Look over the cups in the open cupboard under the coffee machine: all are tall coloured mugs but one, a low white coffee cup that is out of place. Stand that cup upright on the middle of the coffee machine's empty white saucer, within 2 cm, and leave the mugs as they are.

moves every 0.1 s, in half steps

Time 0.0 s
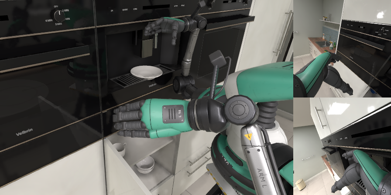C528 R520553474460545420410464525096t515488623i521606624m504606625r487607622l472604602e557625516 L504571359463561570593520532096t515512623i521394624m504394625r487393622l472396602e571610281

hold
R499510496
R496526491498500501500
R488548484496498501500
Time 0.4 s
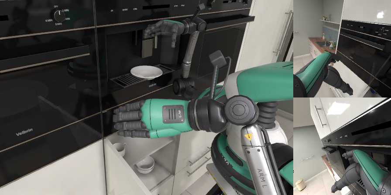C528 R520556473460544420410464525096t515488623i521606624m504606625r487607622l472604602e557627516 L504571359463561570593520532096t515512623i521394624m504394625r487393622l472396602e571610281

R478564480494496500500
R466578472495496497500
R456586464498496491500
R450588456504496485500
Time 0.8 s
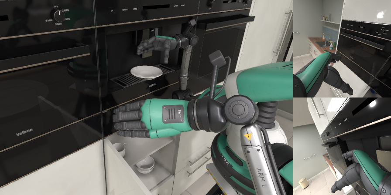C528 R512573467464544418408468524096t515488623i521606624m504606625r487607622l472604602e557643512 L504571359463561570593520532096t515512623i521394624m504394625r487393622l472396602e571610281

R449588450507494479500
R450586446508494477500e520528493
R453586444510496478500
R456588445510496478500
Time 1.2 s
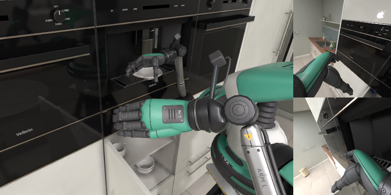C528 R502591456474554420403482519096t515488623i521606624m504606625r487607622l472604602e561649510 L504571359463561570593520532096t515512623i521394624m504394625r487393622l472396602e571610281

R460590446508496477500
R462592449508498477500
R465596452509498480500
R468600456507500479500
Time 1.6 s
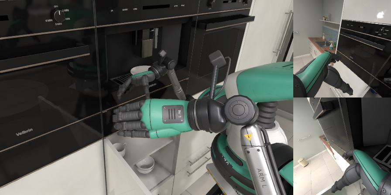C528 R495610445485561422401496516096t515488623i521606624m504606625r487607622l472604602e564652509 L504571359463561570593520532096t515512623i521394624m504394625r487393622l472396602e571610281

R471602461507500479500e524506502
R475604471507500479500e528504503
R481608478507502481500
R487610486507504481500
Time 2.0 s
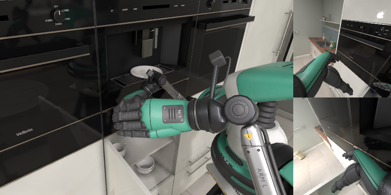C528 R491629440493566425402508516096t515488623i521606624m504606625r487607622l472604602e570654509 L504571359463561570593520532096t515512623i521394624m504394625r487393622l472396602e571610281

R493612494507506481500
R499612504506508483500
R507612514506508485500
R511612520504510491500e569526481
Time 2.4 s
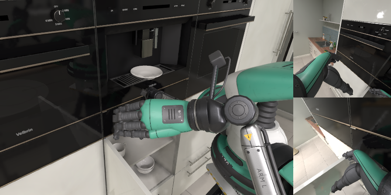C528 R490656441499569428405520522096t515488623i521606624m504606625r487607622l472604602e579659506 L504571359463561570593520532096t515512623i521394624m504394625r487393622l472396602e571610281

R514610524501512496500e581526474
R515610529499514502500e590526464
R512608534498516506500
R510606542501520511500
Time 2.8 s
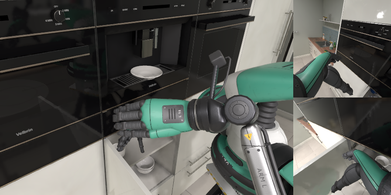C528 R492678447490568428407519531096t515488623i521606624m504606625r487607622l472604602e597665499 L504571359463561570593520532096t515512623i521394624m504394625r487393622l472396602e571610281

R508600550503522513500
R506596557503524513500
R504590565504524516500
R501584575505524514500
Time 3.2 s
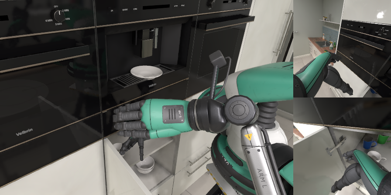C528 R492697460471568433412509547096t515488623i521606624m504606625r487607622l472604602e612667488 L504571359463561570593520532096t515512623i521394624m504394625r487393622l472396602e571610281

R499578582505524514500
R496572586505524512500
R495566590505524512500
R493560591505524512500
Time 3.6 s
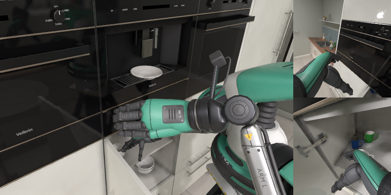C528 R490712478454567441421500561096t515488623i521606624m504606625r487607622l472604602e616668484 L504571359463561570593520532096t515512623i521394624m504394625r487393622l472396602e571610281

R490558594504524509500
R485554595504522507500
R482548599502522507500
R476538599501520504500
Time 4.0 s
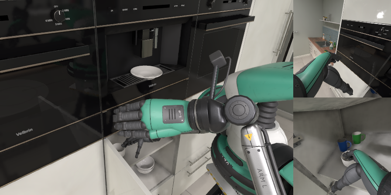C528 R487723498442565450431495573096t515488623i521606624m504606625r487607622l472604602e611669487 L504571359463561570593520532096t515512623i521394624m504394625r487393622l472396602e571610281

R469526595500518500500
R464512584499512496500
R463504569498508493500
R468498552498504493500
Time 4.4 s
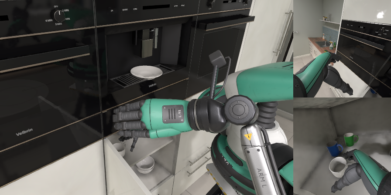C528 R479725514441565453437498577096t515488623i521606624m504606625r487607622l472604602e601668494 L504571359463561570593520532096t515512623i521394624m504394625r487393622l472396602e571610281

R476498535500502494500
R487498519500500494500e479492515
R494498509
hold
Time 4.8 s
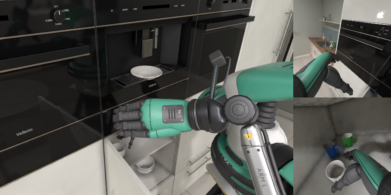C528 R477725518443567453437501577096t515488623i521606624m504606625r487607622l472604602e597666498 L504571359463561570593520532096t515512623i521394624m504394625r487393622l472396602e571610281

hold
R499500498
R488510497500498500500
R476522496500494500500
R468532496502492501500
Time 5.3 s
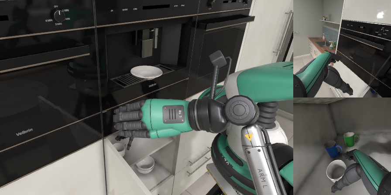C528 R474728517444567451435500576096t515488623i521606624m504606625r487607622l472604602e593666499 L504571359463561570593520532096t515512623i521394624m504394625r487393622l472396602e571610281

R467538493502494501500
R472538487500496500500
R479532484500496500500t500502501i500498501m500497500r500497500l500498501
R487526486t500505501m500499500
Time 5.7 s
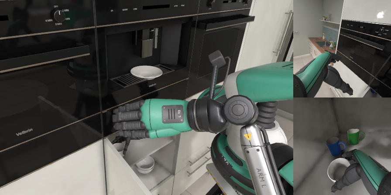C528 R468735514445567450432500573096t515489623i521605625m504605625r488605622l472603603e585670496 L504571359463561570593520532096t515512623i521394624m504394625r487393622l472396602e571610281

R490520489500498500500t500515503i500493502m500496500
R495512495t500502501i500498501m500499500
Rt500496499i500501500m500499500
Rt500493498
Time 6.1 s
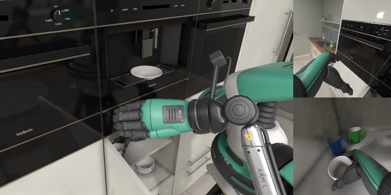C528 R467737513446567449432500573096t516490624i521604625m504603625r488604622l472602603e583672494 L504571359463561570593520532096t515512623i521394624m504394625r487393622l472396602e571610281

Rt499499500m500497500r500497500
Rt499502501m500495500r500495500l500499501
Rm500495500r500495500
Rt500501500m500495500r500495500
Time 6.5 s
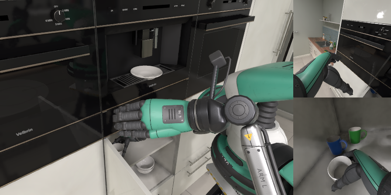C528 R467737513446567449432500573095t515491624i521603625m504598625r488598622l472602604e583672494 L504571359463561570593520532096t515512623i521394624m504394625r487393622l472396602e571610281

Rm500495500r500495500l500497502
Rm500495500r500495500l500497502
Rm500495500r500495500l500497502
Rm500495500r500495500l501497502
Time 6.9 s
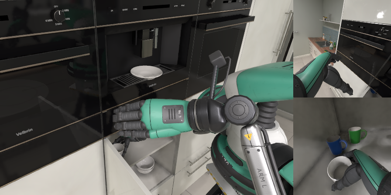C528 R467737513446567449432500573092t515491624i521603625m504593625r488593622l472598606e583672494 L504571359463561570593520532096t515512623i521394624m504394625r487393622l472396602e571610281

Rm500495500r500495500l501496502
Rt500510502i500498501m500499500r500502500
Rt500524503i500491502m500497500
Rt501536502i499485503m500493499
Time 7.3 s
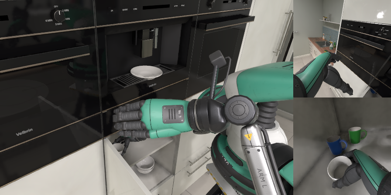C528 R467737513446567449432500573084t515498625i521600626m504593625r488592622l473594607e583672494 L504571359463561570593520532096t515512623i521394624m504394625r487393622l472396602e571610281

Rt501532501i499484503m500487499
R500498500t501530499i499484502m500484498r500499500l500499500
R500494500t501529499
R499482498
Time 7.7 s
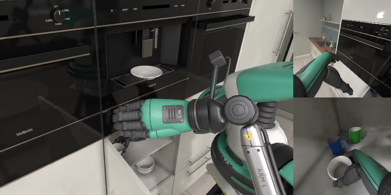C528 R467737513446567449432500573079t515500625i520596627m504593625r488592622l473593608e583672494 L504571359463561570593520532096t515512623i521394624m504394625r487393622l472396602e571610281

R499468496i500488502
R498466491
R499472487e508476523
R499482489e504484516
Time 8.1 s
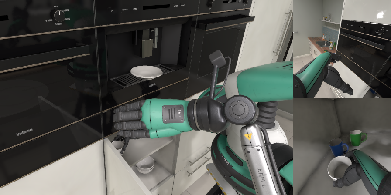C528 R467731511446567449432500573079t515500625i520597626m504593625r488592622l473593607e586668499 L504571359463561570593520532096t515512623i521394624m504394625r487393622l472396602e571610281

hold
hold
hold
R508494486500496500500
R518490470500490500500
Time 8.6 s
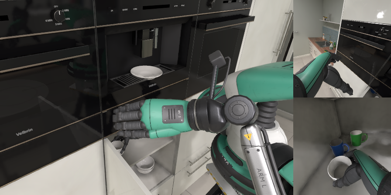C528 R467730510446567449431500572079t515500625i520597626m504593625r488592622l473593607e587667500 L504571359463561570593520532096t515512623i521394624m504394625r487393622l472396602e571610281

R530484450500486500500
R537476437500482500500
R545470423500478500500
R549464414499474502500
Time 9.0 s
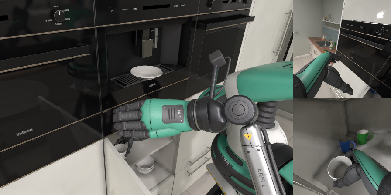C528 R475726498453567443423500564079t515500625i520597626m504593625r488592622l473593607e595664500 L504571359463561570593520532096t515512623i521394624m504394625r487393622l472396602e571610281

R548458409499472502500
R547452409498472499500
R544446412498472499500t500529499i501487502m501485499
R541440414498470499500
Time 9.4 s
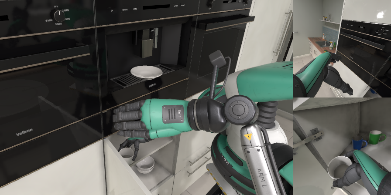C528 R484718482463567436413499550079t515500625i520597626m504593625r488592622l473593607e604658502 L504571359463561570593520532096t515512623i521394624m504394625r487393622l472396602e571610281

R534430416498470499500e528488497
R527424420498470499500e526510480
R521418427498470499500e517512482
R516410430498470499500e505512489
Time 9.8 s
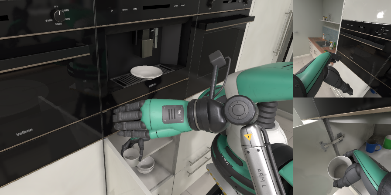C528 R492702463478567429404500529079t514500625i521596627m504593625r488592622l473593607e609657500 L504571359463561570593520532096t515512623i521394624m504394625r487393622l472396602e571610281

R513408433498472499500e494504500
R510406438498474501500 L500500500
R509402442498474501500
R508400444498476499500
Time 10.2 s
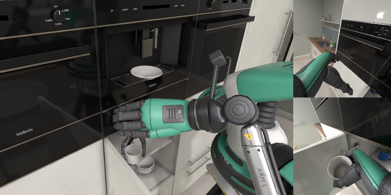C528 R496683450492567426401499510079t514500625i521596627m504593625r488592622l473593607e607656502 L504571359463561570593520532096t515512623i521394624m504394625r487393622l472396602e571610281

R508398446500480500500t503529500i499488502m500485499
R505396450500482500500
R499394454500484500500e440480532
R494392459500486500500e429476533
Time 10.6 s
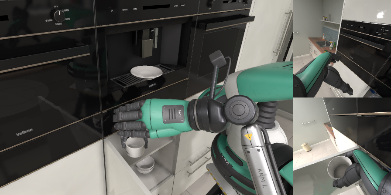C528 R498662440502567426400500497080t515500625i521597627m504592625r488592622l473593607e597653508 L504571359463561570593520532096t515512623i521394624m504394625r487393622l472396602e571610281

R492390469e426474530
R494388482498496499500e432474524
R502388501498500499500e446478517
R512388518498504499500e462482511
